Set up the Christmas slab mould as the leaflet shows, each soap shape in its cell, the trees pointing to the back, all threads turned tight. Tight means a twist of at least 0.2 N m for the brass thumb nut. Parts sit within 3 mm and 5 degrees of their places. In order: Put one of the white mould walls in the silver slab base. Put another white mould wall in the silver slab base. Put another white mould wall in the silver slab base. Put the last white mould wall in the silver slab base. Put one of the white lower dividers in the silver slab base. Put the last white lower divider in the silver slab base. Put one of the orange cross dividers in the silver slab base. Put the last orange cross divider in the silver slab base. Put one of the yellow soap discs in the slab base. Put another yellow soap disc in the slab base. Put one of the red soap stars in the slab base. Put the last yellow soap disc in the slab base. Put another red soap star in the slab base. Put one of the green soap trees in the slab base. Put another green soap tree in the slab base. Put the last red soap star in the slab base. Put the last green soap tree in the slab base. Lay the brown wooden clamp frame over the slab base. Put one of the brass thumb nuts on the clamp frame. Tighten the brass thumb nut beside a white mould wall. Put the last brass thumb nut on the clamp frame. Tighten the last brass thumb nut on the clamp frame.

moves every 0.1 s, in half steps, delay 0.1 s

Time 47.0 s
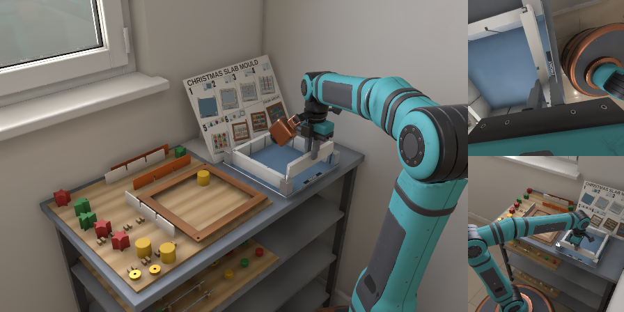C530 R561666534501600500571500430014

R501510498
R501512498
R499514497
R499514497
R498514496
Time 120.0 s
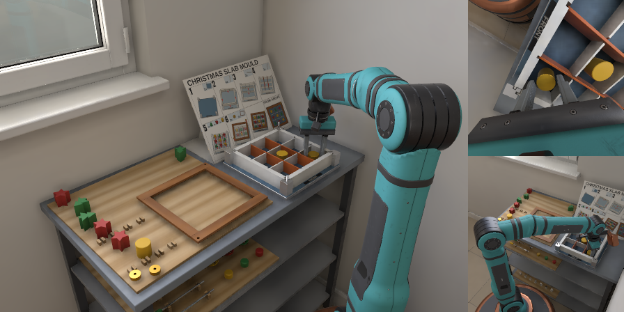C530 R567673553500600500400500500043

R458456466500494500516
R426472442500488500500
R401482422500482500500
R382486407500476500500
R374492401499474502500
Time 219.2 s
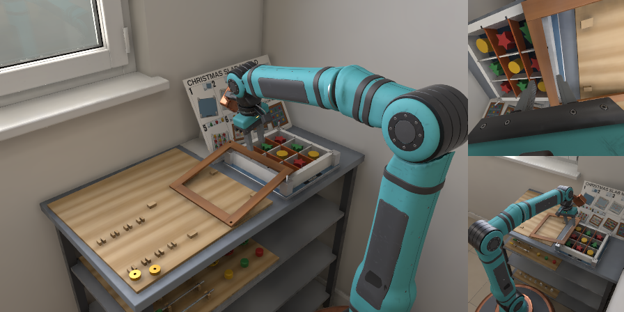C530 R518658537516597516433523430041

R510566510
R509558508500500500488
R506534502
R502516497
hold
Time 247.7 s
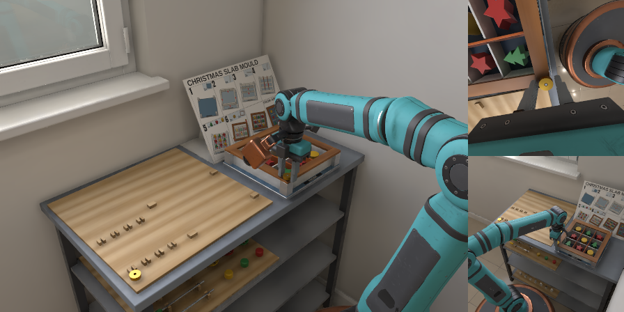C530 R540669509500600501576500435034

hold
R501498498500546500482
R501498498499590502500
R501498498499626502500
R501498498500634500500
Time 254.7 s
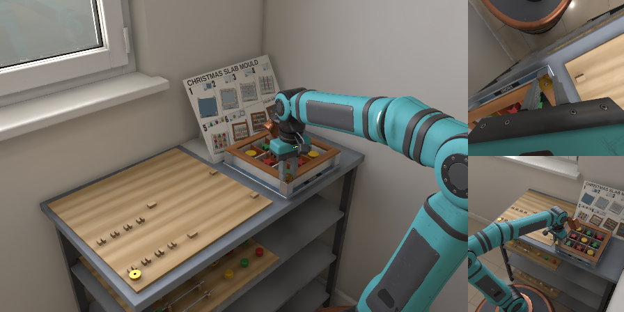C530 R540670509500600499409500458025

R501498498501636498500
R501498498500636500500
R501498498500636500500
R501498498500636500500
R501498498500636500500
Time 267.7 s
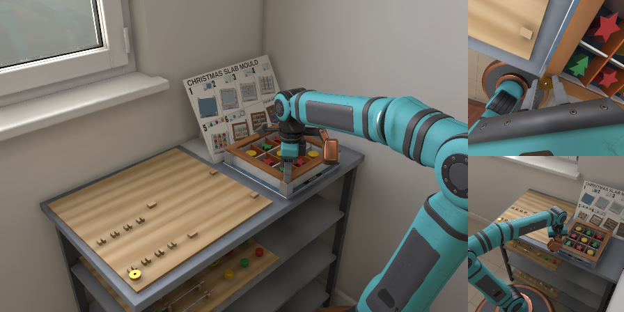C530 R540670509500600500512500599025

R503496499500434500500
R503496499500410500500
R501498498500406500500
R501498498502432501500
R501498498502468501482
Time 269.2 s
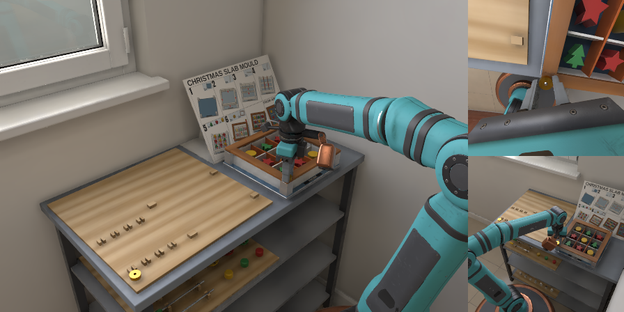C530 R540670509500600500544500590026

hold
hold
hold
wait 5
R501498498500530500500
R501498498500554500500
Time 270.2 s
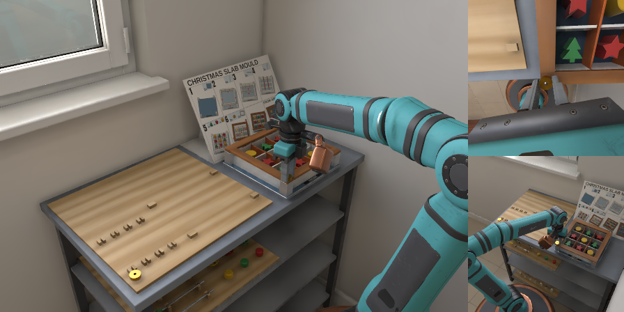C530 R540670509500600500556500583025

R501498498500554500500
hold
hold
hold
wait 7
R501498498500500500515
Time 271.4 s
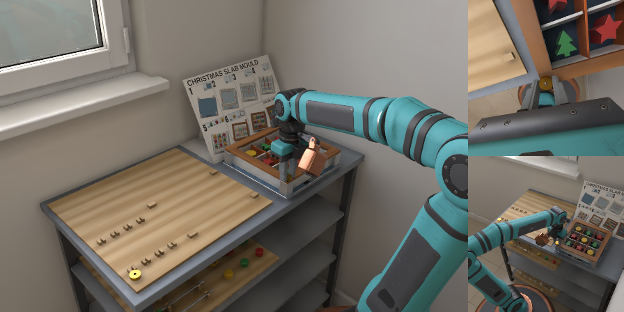C530 R540670509500600500575500566025

hold
hold
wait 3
R503498499500478500500
R503498499500442500500
R501498498500406500500
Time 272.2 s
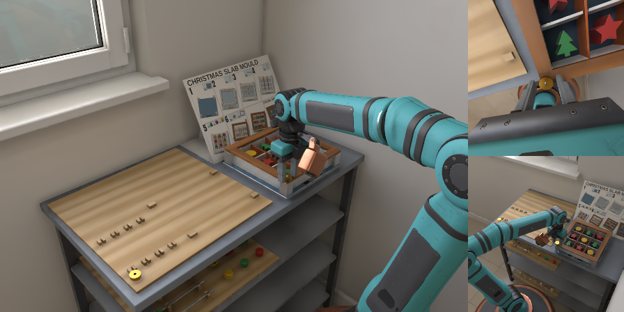C530 R540670509500600500574500567040

R500498500500386500500
R500498500500380500500
R501498498500380500500
R501498498500402500500
R502498497502440501500
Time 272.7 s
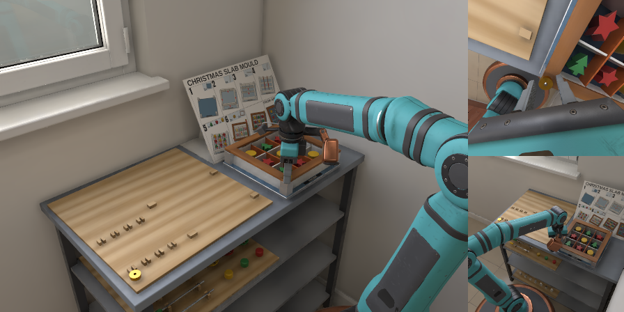C530 R540670509500600500505500600040

hold
hold
hold
hold
R500498500500500500460
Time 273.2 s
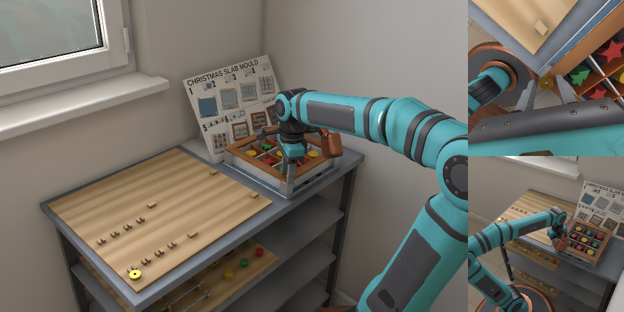C530 R540670508500600501479499598040

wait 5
R503498499
hold
hold
R503498499500502500500
R501498498500512500500
R501498498500524500500
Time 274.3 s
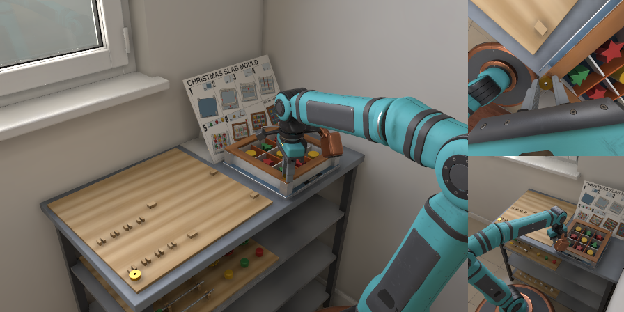C530 R540670509500600501479499598025

R501498498500532500500
R501498498500528500500
R501498498500520500500
R501498498500514500500
R501498498500514500500
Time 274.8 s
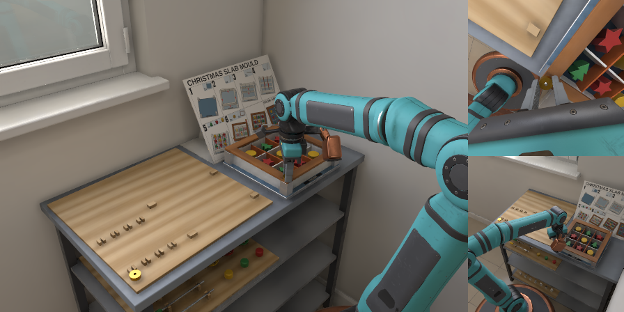C530 R540670509500600501496499600025

R503498499500518500500
R503498499500524500500
R503498499500530500500
R501498498500530500500
R501498498500498500500
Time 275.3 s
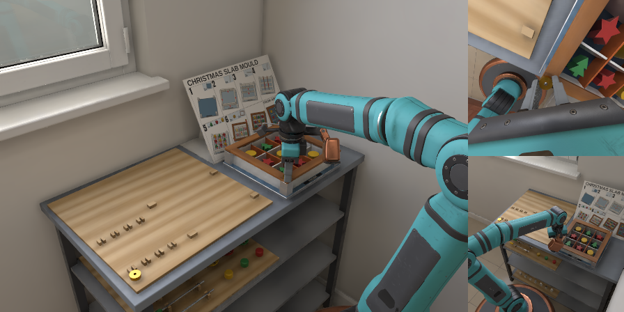C530 R541670509500600501510499599025

hold
hold
hold
hold
R501498498500500500515
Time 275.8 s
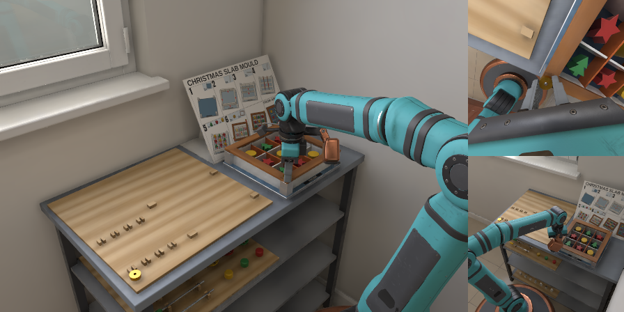C530 R541669509500600500510499600025

hold
hold
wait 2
R503498499500498500500
R501498498500496500500
hold
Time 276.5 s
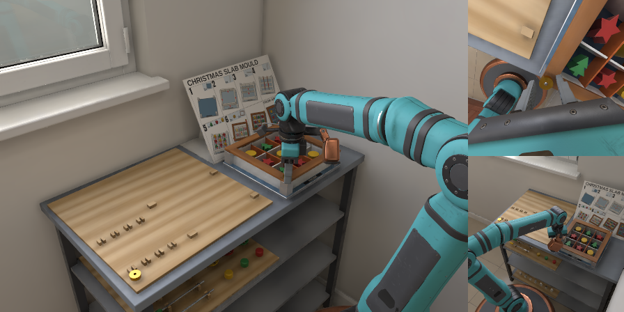C530 R541669509500600500509500600040

hold
hold
R502498501
hold
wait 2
R501498498500500500460
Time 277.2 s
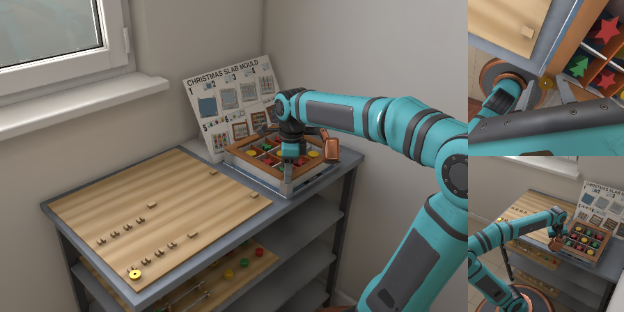C530 R540669509500600500508500600040

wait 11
R503498499
hold
hold
R501498498500500500515
hold
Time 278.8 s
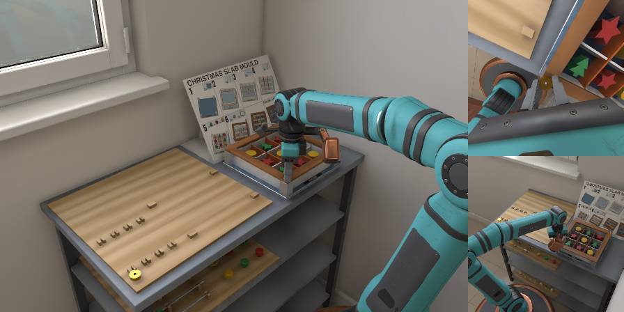C530 R540669509500600500508500600025

hold
hold
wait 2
R503498499500482500500
R503498499500444500500
R503498499500408500500
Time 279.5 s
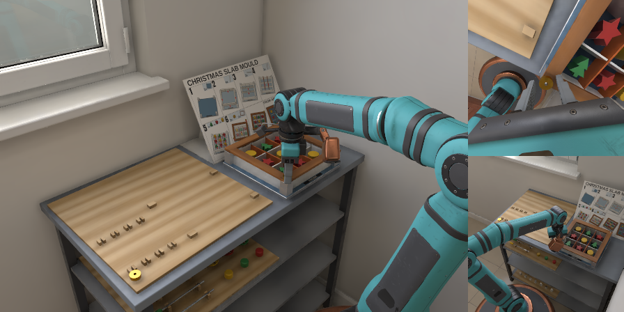C530 R540669509501600500503500600040

R501498498500390500500
R501498498500414500500
R501498498500452500500
R501498498502484501500
hold
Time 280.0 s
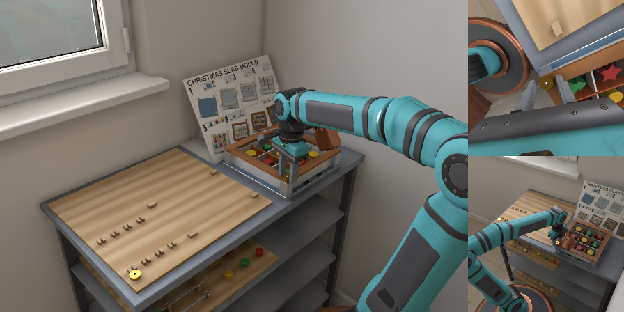C530 R541669509501600500447501585040

hold
hold
R501498498500500500460
hold
hold
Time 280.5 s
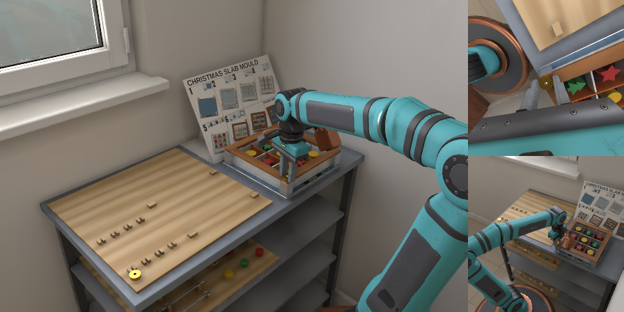C530 R540669509500600501447500585025

hold
hold
R501498498
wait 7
R501498498500504500500
R501498498500510500500
R501498498500518500500
R501498498500524500500
R503498499500526500500
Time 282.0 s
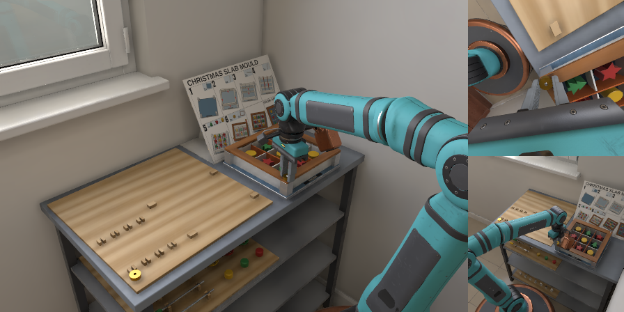C530 R540669509500600501451500587025

R503498499500526500500
R503498499500524500500
R501498498500494500500
hold
hold
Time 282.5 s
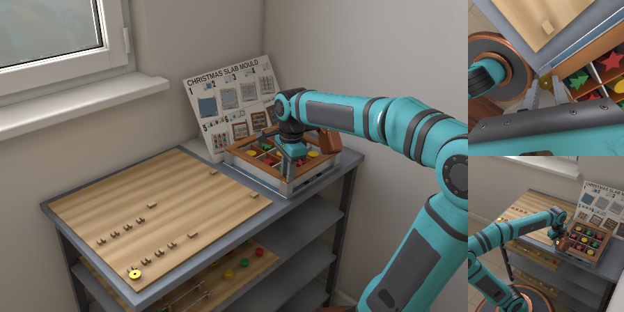C530 R540669509500600501464500593025

hold
hold
R501498498500498500515
hold
hold
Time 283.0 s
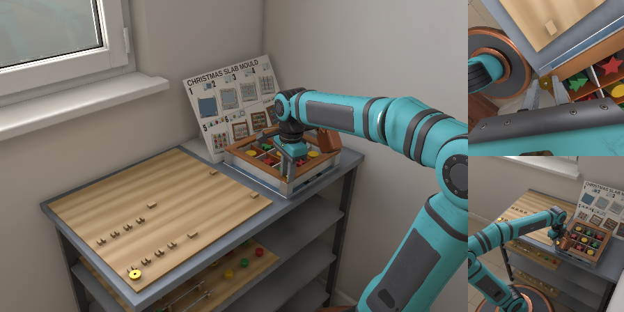C530 R540669509501600500458500591035

hold
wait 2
R501478498
R501460498
R493446493
R481450482500496500503
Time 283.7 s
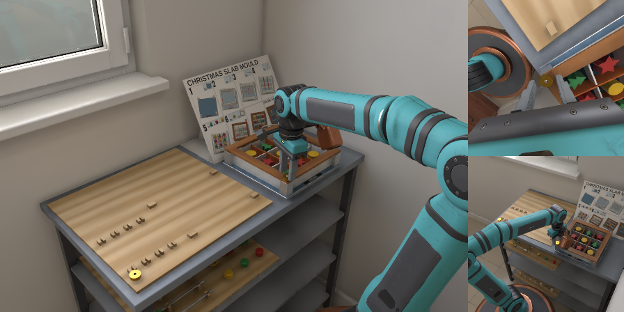C530 R540666508501600501457500590040

R453464458500486500500
R426480432500476500500
R401496410500466500500
R389504400499458502500
R384510393499448502500
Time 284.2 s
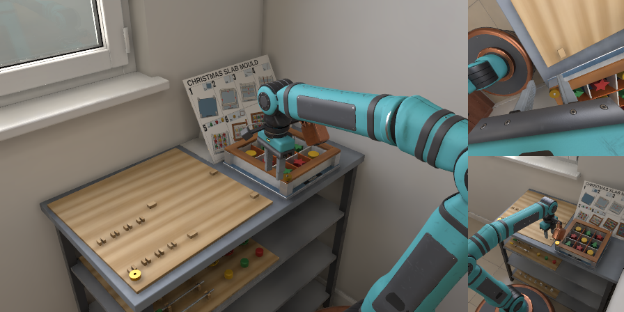C530 R527660497501600501445500584043

R382512392498442503500
R381514391498436503500
R379516390498434503500
R376516388499430502500
R376516388497428501500
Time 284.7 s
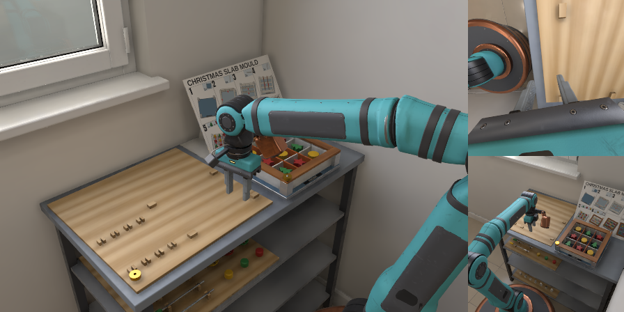C530 R502663474501600501415500552043

R374516387496428502500
R376516388496430502500
R377516386498432503500
R376516388498434503500
R374518387498438503500
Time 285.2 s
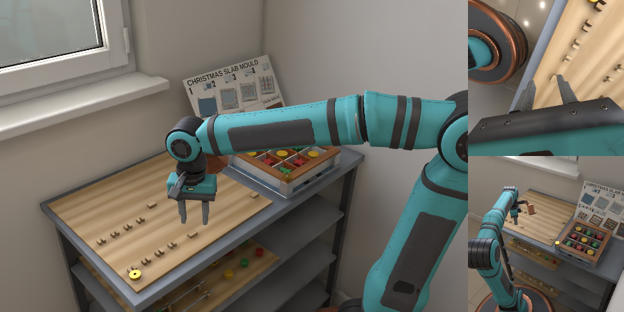C530 R475667451501600501400501503043

R376520388497444501500
R385522396497452501500
R398524408499462502500
R422526429498474503500
R448526452498484503500
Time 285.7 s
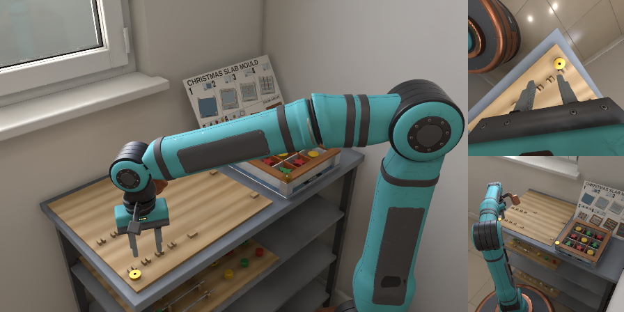C530 R450672429501600501406501467043

R472518474
R488508489
hold
hold
hold
hold
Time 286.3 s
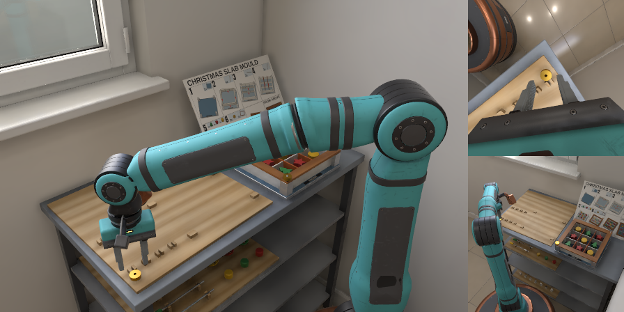C530 R445675424500600500407500462043

hold
R503498502
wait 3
R502520501
R500542500501498498500
R500554500
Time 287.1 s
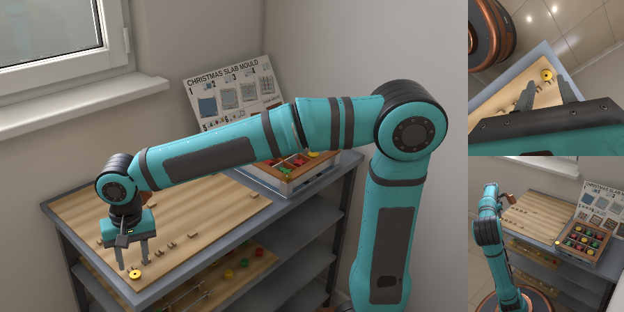C530 R445675424500600500407499462043

R500548500
R503528499
R503512499
hold
R502498501500500500474
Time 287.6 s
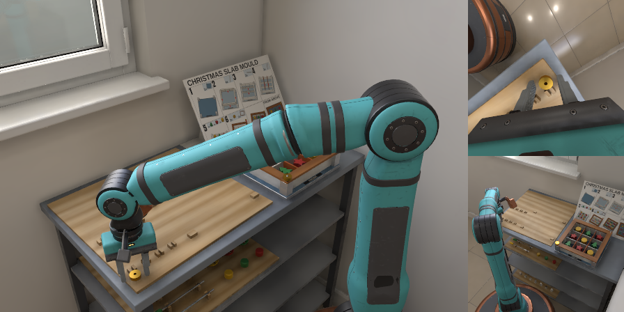C530 R445684424501600500408501461043

R502498501
hold
hold
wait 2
R503478502
R505456506
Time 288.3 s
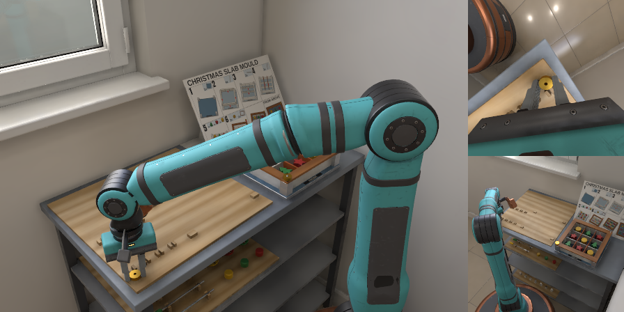C530 R445684424501600500408501461025

R516432523500504500500
R528424548500508500500
R547428583500512500500
R564440612500516500500
R575456631500520500500
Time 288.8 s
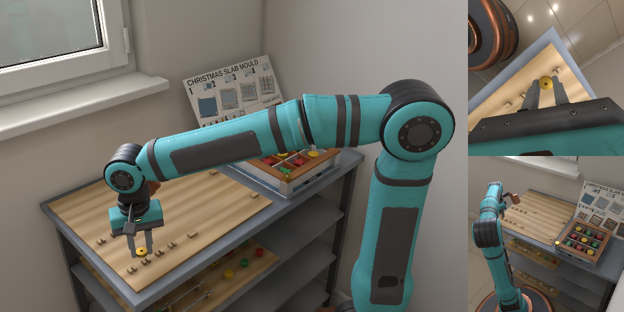C530 R450671434500600500406500466025

R579470639500522500500
R578480644503524499500
R580486645503526499500
R582488646503528499500
R583488644501530498500
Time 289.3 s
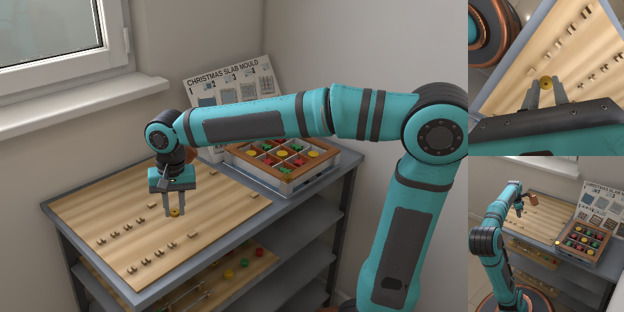C530 R466666463500600499402500482025

R583490644501530498500
R581490643502532497500
R580490645504532498500
R580490645504534498500
R580490645503534499500
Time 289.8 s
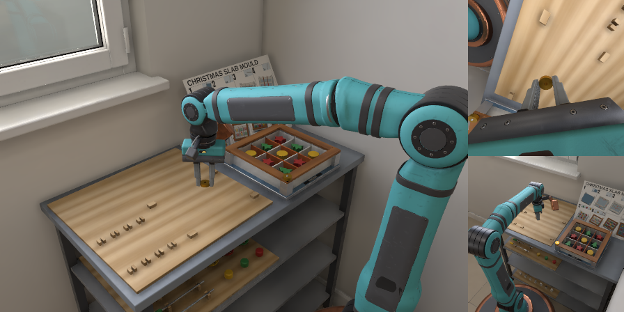C530 R483664494500600499400500505025

R581490643501534498500
R581488643501534498500
R581488643502534497500
R582490646504534498500
R582490646503534499500
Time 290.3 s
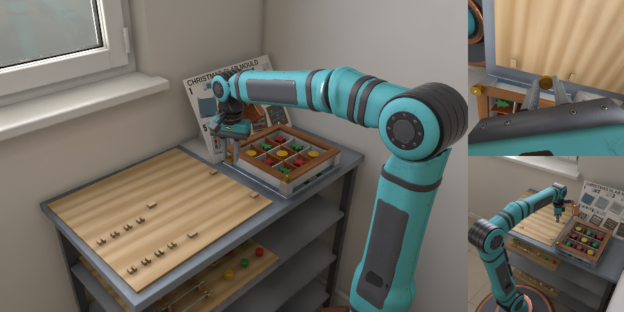C530 R500662524500600499405500530025

R580490645503532499500
R581490643501532498500
R581490643501530498500
R581490643501530498500
R581490643501528498500
